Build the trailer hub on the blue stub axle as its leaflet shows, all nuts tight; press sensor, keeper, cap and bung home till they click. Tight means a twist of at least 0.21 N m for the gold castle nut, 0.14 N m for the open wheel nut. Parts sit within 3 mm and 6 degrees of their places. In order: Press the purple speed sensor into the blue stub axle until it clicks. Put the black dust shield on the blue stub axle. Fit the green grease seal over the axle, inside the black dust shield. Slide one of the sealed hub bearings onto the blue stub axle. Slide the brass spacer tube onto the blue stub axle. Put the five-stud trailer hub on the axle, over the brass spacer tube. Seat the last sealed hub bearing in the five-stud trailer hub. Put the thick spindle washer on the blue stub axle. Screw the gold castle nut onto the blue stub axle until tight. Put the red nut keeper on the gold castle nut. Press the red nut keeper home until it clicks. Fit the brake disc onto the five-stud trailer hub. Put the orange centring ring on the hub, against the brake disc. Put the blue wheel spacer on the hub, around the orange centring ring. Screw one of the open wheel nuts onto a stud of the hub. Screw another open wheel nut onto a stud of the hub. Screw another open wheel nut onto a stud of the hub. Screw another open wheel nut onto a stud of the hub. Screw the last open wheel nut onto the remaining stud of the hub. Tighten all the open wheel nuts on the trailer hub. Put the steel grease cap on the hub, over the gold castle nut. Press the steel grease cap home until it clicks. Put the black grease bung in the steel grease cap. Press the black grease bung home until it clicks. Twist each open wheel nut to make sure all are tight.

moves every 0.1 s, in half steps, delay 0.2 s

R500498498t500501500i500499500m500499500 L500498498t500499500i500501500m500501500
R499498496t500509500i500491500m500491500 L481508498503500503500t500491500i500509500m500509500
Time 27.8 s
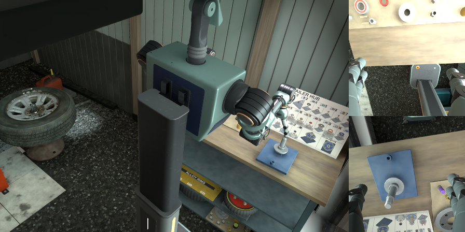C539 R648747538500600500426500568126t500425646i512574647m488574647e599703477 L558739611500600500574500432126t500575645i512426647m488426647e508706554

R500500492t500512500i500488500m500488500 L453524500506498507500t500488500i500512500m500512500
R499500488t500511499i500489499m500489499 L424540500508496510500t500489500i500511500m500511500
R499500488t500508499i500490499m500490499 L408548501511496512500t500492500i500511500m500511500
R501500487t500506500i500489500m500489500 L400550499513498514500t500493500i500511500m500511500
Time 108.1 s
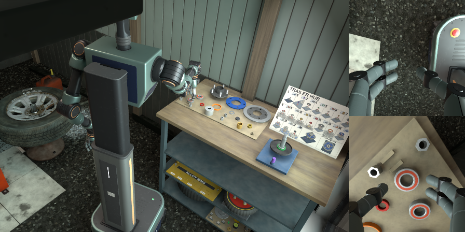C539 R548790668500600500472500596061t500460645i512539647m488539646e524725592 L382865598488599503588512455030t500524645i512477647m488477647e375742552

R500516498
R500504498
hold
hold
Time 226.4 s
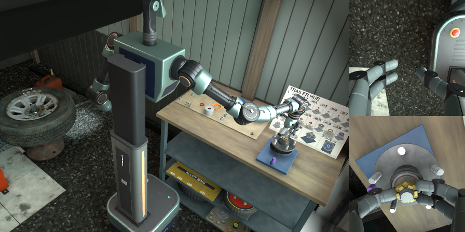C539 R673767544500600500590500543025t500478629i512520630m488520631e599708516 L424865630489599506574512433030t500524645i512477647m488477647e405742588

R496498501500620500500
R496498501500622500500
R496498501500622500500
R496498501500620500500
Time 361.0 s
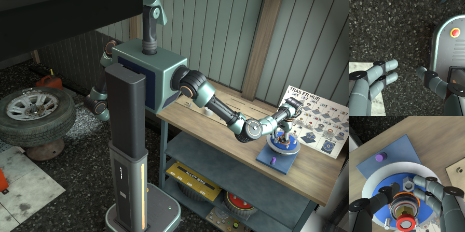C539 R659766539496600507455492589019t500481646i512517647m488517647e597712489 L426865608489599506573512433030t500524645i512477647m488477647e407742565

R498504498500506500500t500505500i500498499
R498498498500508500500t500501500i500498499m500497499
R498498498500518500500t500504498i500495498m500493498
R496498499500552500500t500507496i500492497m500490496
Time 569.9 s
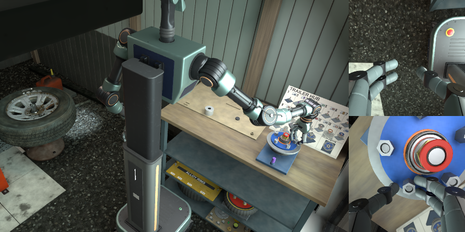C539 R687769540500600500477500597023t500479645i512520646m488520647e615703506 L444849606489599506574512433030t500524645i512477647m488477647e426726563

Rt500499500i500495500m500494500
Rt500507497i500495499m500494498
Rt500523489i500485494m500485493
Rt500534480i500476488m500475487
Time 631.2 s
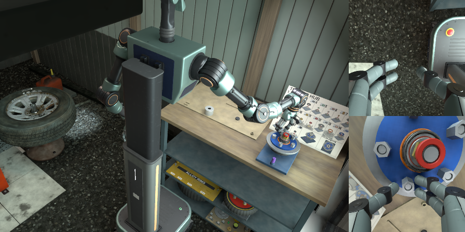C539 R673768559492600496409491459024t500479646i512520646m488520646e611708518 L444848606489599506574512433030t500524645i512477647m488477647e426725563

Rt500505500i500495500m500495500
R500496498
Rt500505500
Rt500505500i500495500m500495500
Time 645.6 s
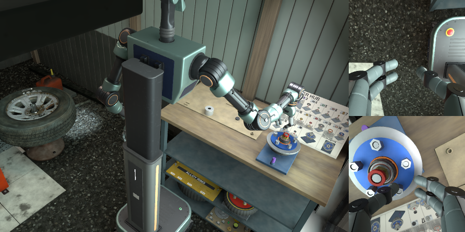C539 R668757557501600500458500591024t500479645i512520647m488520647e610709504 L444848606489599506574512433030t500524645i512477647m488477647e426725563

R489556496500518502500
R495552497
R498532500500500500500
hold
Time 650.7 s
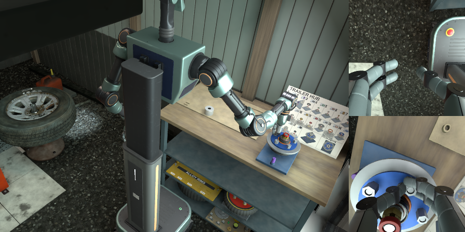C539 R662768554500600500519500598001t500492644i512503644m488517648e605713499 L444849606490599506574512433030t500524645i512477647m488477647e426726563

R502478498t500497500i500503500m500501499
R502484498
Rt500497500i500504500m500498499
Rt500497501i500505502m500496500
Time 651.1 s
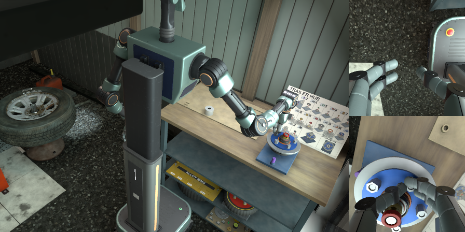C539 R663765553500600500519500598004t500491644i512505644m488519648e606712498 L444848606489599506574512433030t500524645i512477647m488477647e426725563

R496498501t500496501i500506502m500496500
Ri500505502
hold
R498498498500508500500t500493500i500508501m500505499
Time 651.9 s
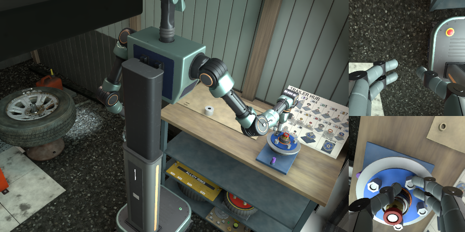C539 R663765554500600500526500597019t500481645i512517646m488518646e606711498 L444848606489599506574512433030t500524645i512477647m488477647e426725563

R498522502500522500500i500501500
R498522500
hold
R498502498500500500500
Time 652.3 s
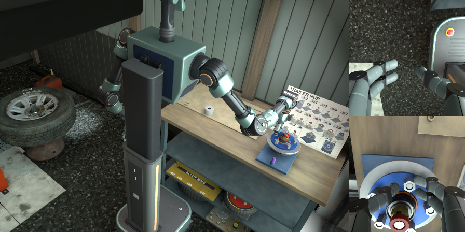C539 R663767554500600500549500587023t500479645i512519646m488520646e606713500 L444848606489599506574512433030t500524645i512477647m488477647e426725563

R498498498
hold
Rt500507500i500492500m500492500
R500498498502502498500t500503499i500497499m500498499
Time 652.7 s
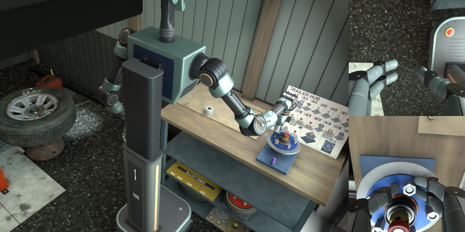C539 R663769554500600500549500587024t500479645i512520646m488520646e605713500 L444848606489599506574512433030t500524645i512477647m488477647e426725563

Rt500514495i500488496m500489496
Rt500526487i500479491m500479491
R498496500500500500500t500532480i500473487m500473487
Rt500523487i500479490m500480491
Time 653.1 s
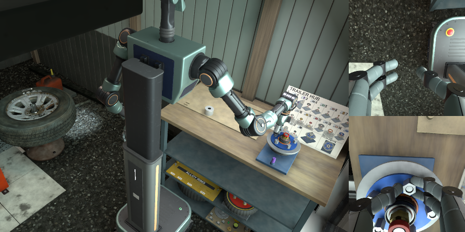C539 R663769554500600500550499587008t500488643i512513645m488513644e605713499 L444848606489599506574512433030t500524645i512477647m488477647e426725563

Rt500519490i500482492m500484493
hold
Rm500483493
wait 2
R498498498498516500500
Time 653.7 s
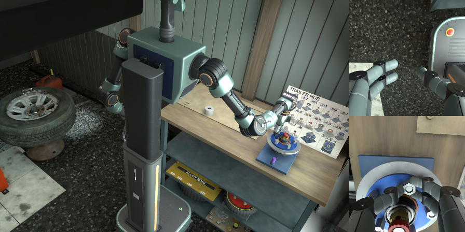C539 R663769554501600501550499587005t500490642i512512645m488512645e605713499 L444848606489599506574512433030t500524645i512477647m488477647e426725563

R498498498498532500500
R498500498498538500500t500520489i500480491m500481492
R503506497498538500500i500487493
R503512497501540504500t500515492i500493497m500473488
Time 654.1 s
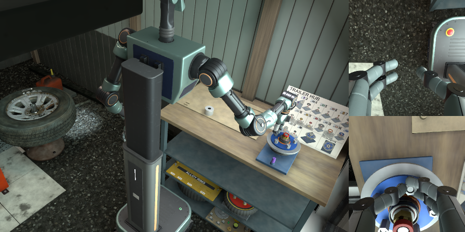C539 R662767555501600501562499579000t500496640i512502642m488517647e605713500 L444849606490599506574512433030t500524645i512477647m488477647e426725563

R503512497500538502500t500518489i500493496m500470485
R503512495498524500500t500521487i500491495m500467484
Rm500466483
Rt500519488i500495497m500467484
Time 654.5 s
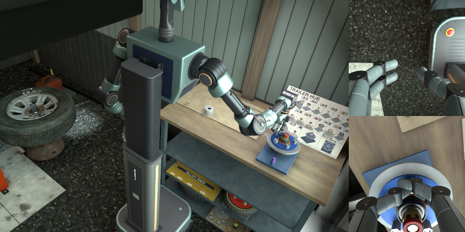C539 R663767555501600500580499560000t500499639i512494638m488518647e605713500 L444849606490599506574512433030t500524645i512477647m488477647e426725563

R503512495500502502500t500517489i500497498m500468485
Rt500515491i500498499m500469486
Rt500514492i500499500m500471487
Rt500513493i500500501
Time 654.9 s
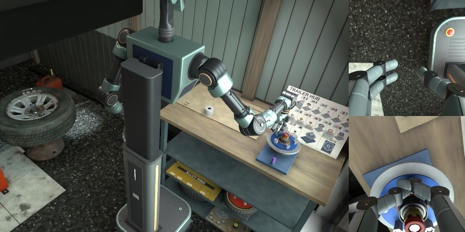C539 R663767555501600501581499558000t500499639i512493638m488519648e605713500 L444849606490599506574512433030t500524645i512477647m488477647e426726563

R503506497t500507497i500504503m500477491
R502500500t500495503i500513506m500488496
R500492500t500487506i500519508m500496499
R498484500t500486506i500519507m500498499
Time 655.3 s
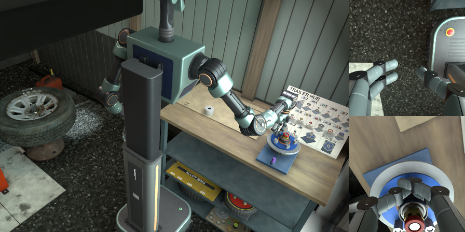C539 R663767555501600500581499558000t500499639i512494639m488516647e605713500 L444849606490599506574512433030t500524645i512477647m488477647e426726563

R496478501m500498499
R496476499t500488505i500518507
R496484499t500487505i500519507
R498492498
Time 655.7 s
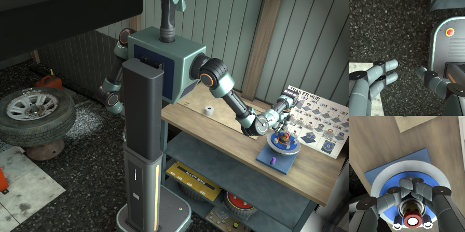C539 R663764555500600500581499558000t500497640i512496640m488514647e606712499 L444848606489599506574512433030t500524645i512477647m488477647e426726563

Rt500486505
Ri500520507
hold
hold
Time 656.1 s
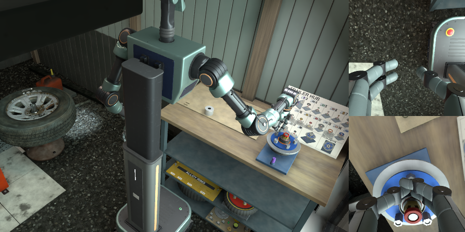C539 R663763555501600500581499558000t500496641i512497640m488514646e607711499 L444848606489599506574512433030t500524645i512477647m488477647e426725563

R498478500t500490500i500512501m500508500
R498460500t500491500
R498468498t500494500i500506500
hold
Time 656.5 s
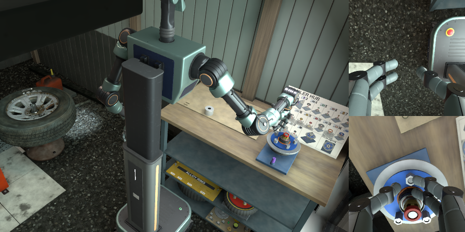C539 R663760555501600500581499558021t500480645i512519647m488517646e607711498 L444848606489599506574512433030t500524645i512477647m488477647e426725563

R498498498
hold
R498498500500496500500t500503500i500497500m500499500
R498498500500482500500t500503499i500497499m500498499
R500500500500464500500t500502500i500498500m500499500
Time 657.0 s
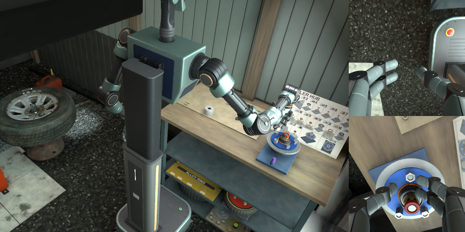C539 R663758555501600500581499559029t500476645i512523647m488522646e608709498 L444848606489599506574512433030t500524645i512477647m488477647e426725563

R500502502500448500500t500502500i500498500m500498500
R500502502500438500500t500500501i500499501m500500501
R500502502500434500500t500502500i500498500m500498500
R500504502500434500500t500499500i500501500m500500501
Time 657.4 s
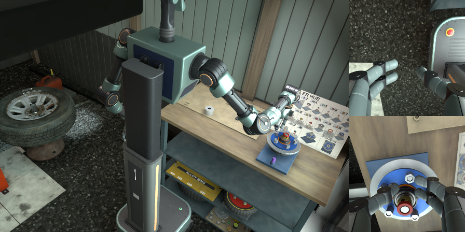C539 R664758555500600500561500579024t500479645i512520647m488520646e608710499 L444848606489599506574512433030t500524645i512477647m488477647e426725563

R500506502500436500500i500501500m500501500
R500508502500434498500t500499500i500501500m500501500
R500514502500440498500
R500524502500452500500
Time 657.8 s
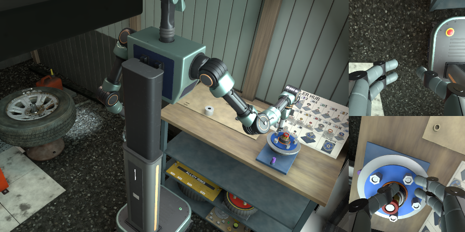C539 R664760555500600500518500598024t500479645i512520647m488520647e608710500 L444848606489599506574512433030t500524645i512477647m488477647e426725563

R498536500500472500500
R498542498500490500500
R498532498
hold
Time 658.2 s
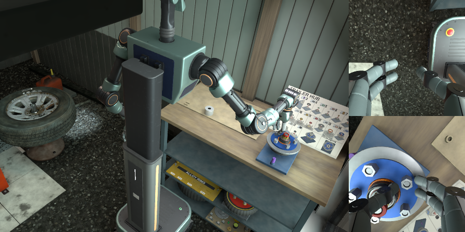C539 R665766556500600500489500599025t500479645i512520647m488520647e607712502 L444848606489599506574512433030t500524645i512477647m488477647e426725563

R498498498
hold
Rt500504500i500495500m500495500
R499498496t500510500
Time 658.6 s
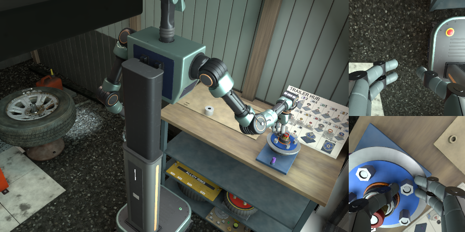C539 R665769556500600500489500599024t500479645i512520647m488520647e606713503 L444848606489599506574512433030t500524645i512477647m488477647e426725563

Rt500504500i500495500m500495500
R499498496t500505500i500495500m500495500
Rt500499500i500494500m500494500
Rt500514494i500490496m500490496
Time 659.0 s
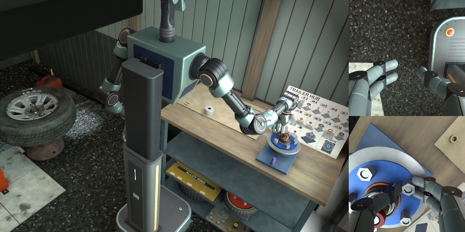C539 R665769555500600500489500599014t500485646i512516647m488515647e606713502 L444848606489599506574512433030t500524645i512477647m488477647e426725563

Rt500526485i500480490m500480490
Rt500535477i500473485m500474485
Rt500533478
Rt500533479i500473486m500474487
Rm500474486
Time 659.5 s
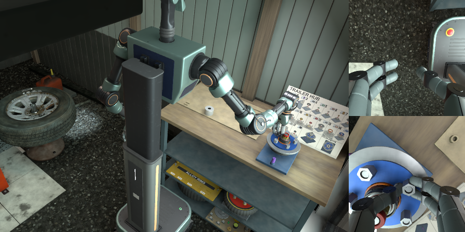C539 R665769555500600500489500599007t500488644i512512646m488512646e606713502 L444848606489599506574512433030t500524645i512477647m488477647e426726563

hold
hold
R500494500
R500492500
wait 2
R498492500500514498500
R498492498500526498500
R498492498500532498500
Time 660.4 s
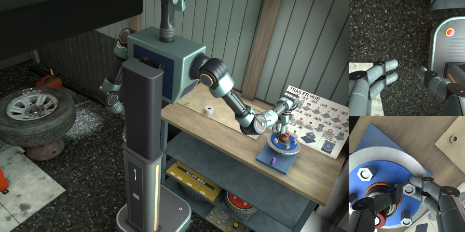C539 R665769555500600500489500599007t500488644i512513646m488512646e606713502 L444848606489599506574512433030t500524645i512477647m488477647e426725563

R498492498498534500500
R498492498498534500500
R498492498500530500500
R498492498500520498500
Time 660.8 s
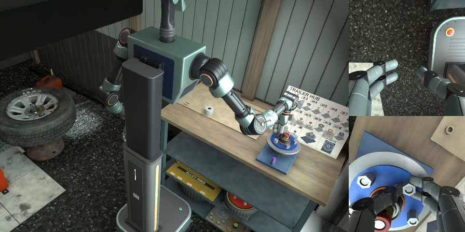C539 R665769555500600500510500599007t500488644i512513646m488512646e606713502 L444848606489599506574512433030t500524645i512477647m488477647e426725563

hold
R498492498
hold
Rt500525486i500479489m500480490
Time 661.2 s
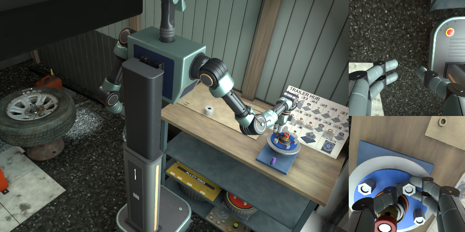C539 R664769555500600500525500597007t500488644i512513646m488512646e605713502 L444848606489599506574512433030t500524645i512477647m488477647e426725563

Rt500509496i500492497m500493497
Rt500499500i500501500m500501500
Rt500498500i500502500m500502500
Rt500498500i500502500m500502500
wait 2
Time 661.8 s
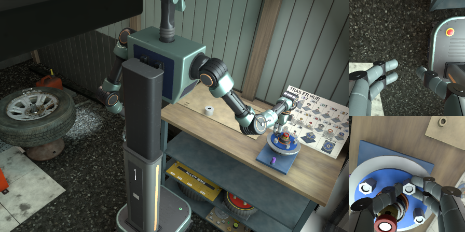C539 R665769555500600500525500597013t500486644i512516647m488515646e605713502 L444848606489599506574512433030t500524645i512477647m488477647e426725563

Ri500499499
R498498498502500500500
R498496498510500498500m500499499
R497492497518500496500i500499499
R497492497514500497500t500501499
hold
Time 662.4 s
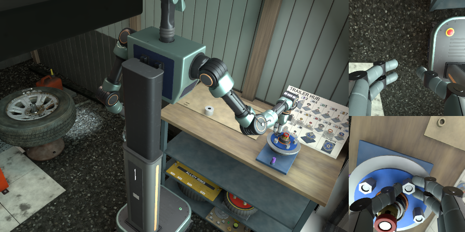C539 R665769555501600502525498597014t500485645i512517646m488515646e606713500 L444849606489599506574512433030t500524645i512477647m488477647e426726563

hold
R496498501i500498499
Ri500497499
Rt500496502i500501501m500498501
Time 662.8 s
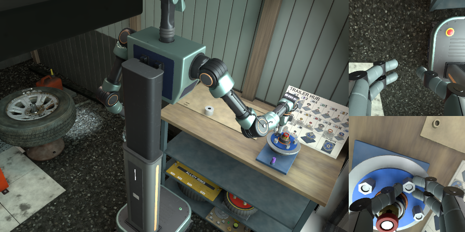C539 R665768555502600508525492597014t500485644i512517646m488515646e606711496 L444848606489599506574512433030t500524645i512477647m488477647e426725563

Rm500497501
hold
Ri500501500m500495500
Rm500494500
Rm500494500
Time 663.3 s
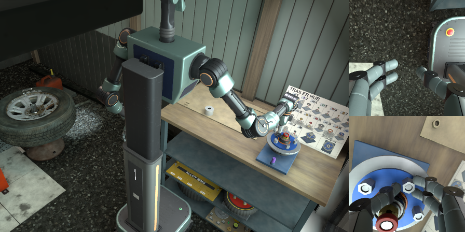C539 R665768555502600508525492597017t500481646i512518647m488514647e606711496 L444848606489599506574512433030t500524645i512477647m488477647e426725563

Rm500493499
Rm500492499
Rt500504499i500497500m500495498
Rt500508497i500494498m500492496
Rt500512496i500491497m500489495
Rm500488495
hold
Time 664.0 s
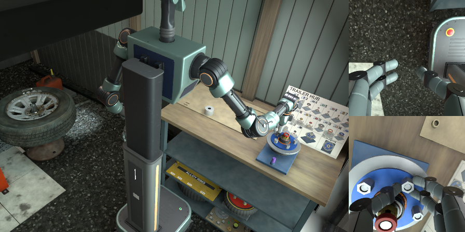C539 R665768555502600508525492597012t500484645i512516646m488511648e606711496 L444848606489599506574512433030t500524645i512477647m488477647e426725563

hold
Rm500488495
R496496499500506500500
R495498497500518500500
R493498497500550500500
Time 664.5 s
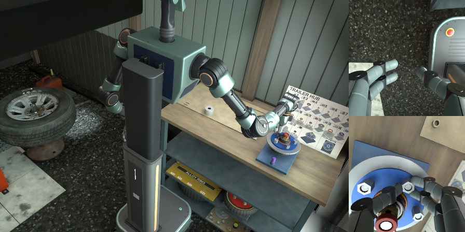C539 R665768555502600508525492596010t500486645i512515646m488511648e606711496 L444848606489599506574512433030t500524645i512477647m488477647e426725563

R491498498500574500500
R491498498500558500500
R493496497500526500500
R496496499t500506497i500495498
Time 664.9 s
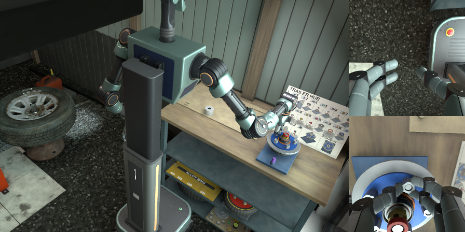C539 R664768555505600507558492581005t500489644i512513645m488508647e605712495 L444848606489599506574512433030t500524645i512477647m488477647e426725563

hold
R496496499500498500500
R490496494500486500500t500504499i500497500m500493498
R485496487500472500500i500497499m500493497
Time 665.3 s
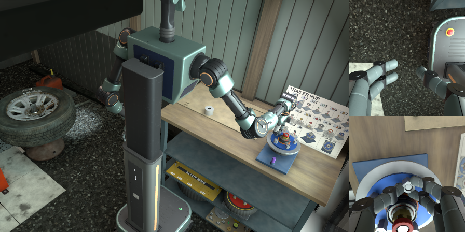C539 R664768555505600506562492578006t500488644i512513645m488508647e605712495 L444848606489599506574512433030t500524645i512477647m488477647e426725563

R479498480500460500500t500504499i500496499m500492497
R476498473500452500500t500504498i500494498m500491496
R474502467500446502500t500504498m500490496
R476504464499442504500t500504499i500486496
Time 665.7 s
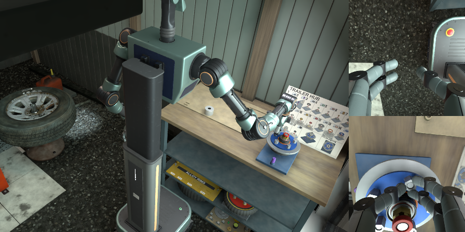C539 R663767552506600507544491589005t500491643i512519647m488506646e605710491 L444848606489599506574512433030t500524645i512477647m488477647e426725563

R479502460497442505500
R484502456498440502500
R495500458500444500500t500502499m500499500
R502500463500448500500i500487496m500499500
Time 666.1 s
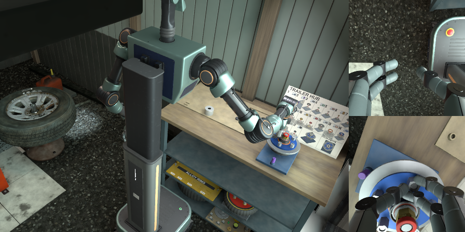C539 R659767546501600509504491600000t500495642i512518648m488498643e606706482 L444849606489599506574512433030t500524645i512477647m488477647e426725563

R506502470498456500500t500503499i500488496
R507502478498464500500
R505502487500478500500
Ri500489496
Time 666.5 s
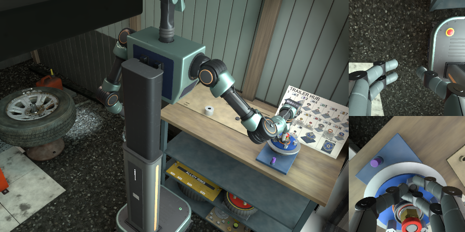C539 R659767539498600508470491595000t500494642i512516647m488497642e607700477 L444848606490599506574512433030t500524645i512477647m488477647e426725563

hold
Rt500502500
Rt500501500i500498500m500500501
Rt500501500i500498500
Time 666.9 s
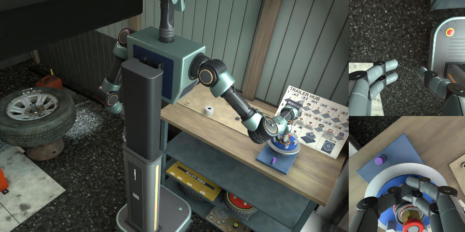C539 R660768538497600508464491593000t500497641i512506644m488496643e607699476 L444848606490599506574512433030t500524645i512477647m488477647e426726563

R500494502t500499500i500499500m500501500
R500488500t500494502i500504502m500508502
R500482500t500489504i500508503m500515503
R500478502t500489504i500509503m500516504
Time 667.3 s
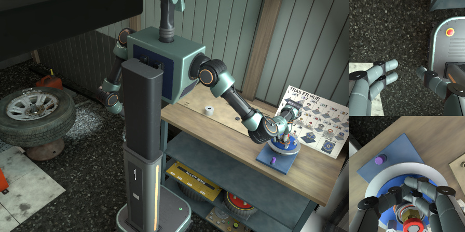C539 R660767538497600508464491593000t500497641i512505644m488497643e608699476 L444848606490599506574512433030t500524645i512477647m488477647e426726563

R498482502i500508502m500511502
Rt500496501
Ri500502500
R498498500
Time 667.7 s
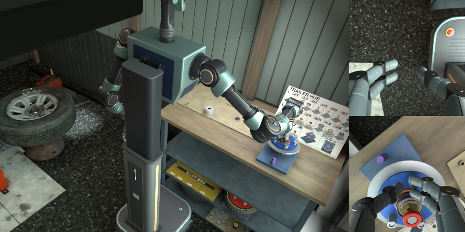C539 R660764538497600508464491593010t500486646i512513647m488513647e609696475 L444848606489599506574512433030t500524645i512477647m488477647e426725563

Rm500501500
R498486500500504500500t500494500i500506500m500506500
R498468500498510500500m500506500
R498466500498528500500
R496478501498548502500i500502500
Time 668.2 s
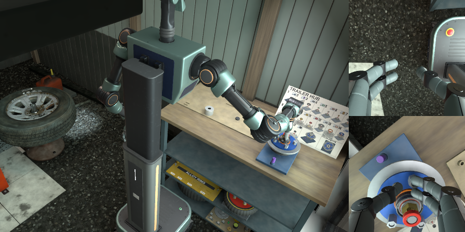C539 R660763538497600508465491593015t500484646i512516647m488515647e609695475 L444848606489599506574512433030t500524645i512477647m488477647e426725563

R496492501500562502500
R498496500498568502500
R498498500499572504500
R496496501499572504500
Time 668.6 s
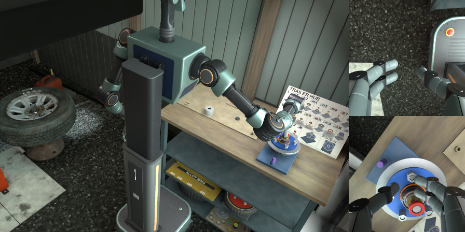C539 R660759538499600508494492600024t500479646i512520647m488520647e611691473 L444848606489599506574512433030t500524645i512477647m488477647e426725563

R496496501498572502500
R496496501498570502500
R497498503498570502500
R497498503498570502500
